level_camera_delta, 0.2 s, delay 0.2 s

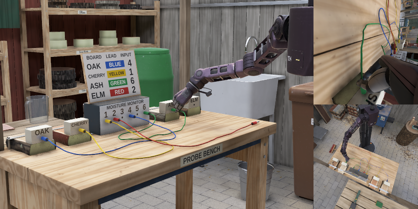R 96 420 2061, -41 74 53, -56 25 -79, 0, tips 19 33 104, 15 45 106, 6 37 53, -8 34 48, -18 34 44. Base. Camera 478, 0 19 98, 100 0 0

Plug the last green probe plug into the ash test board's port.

R504500498502508502500t496521491i503477489m500500500r500500500l500500500 B500500500
